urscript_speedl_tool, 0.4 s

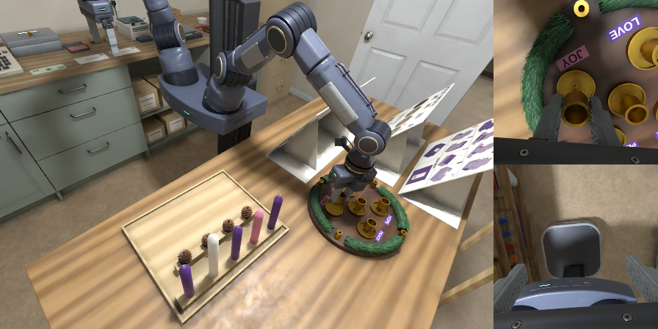R -417 307 818, 0 100 0, -72 0 70, 110. L 326 558 462, 0 100 0, 97 0 23, 28. Base. Camera 643, 6 69 72, 100 -9 0

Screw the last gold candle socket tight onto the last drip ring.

speedl(in_tool([0.000, 0.000, 0.000, 0.00, 0.00, 0.00]), a=5) # right
rq_move(0) # right
speedl(in_tool([0.001, 0.000, 0.031, 0.01, 0.01, -0.01]), a=5) # left
rq_move(255) # left
set_base([0.000, 0.000, 0.000])
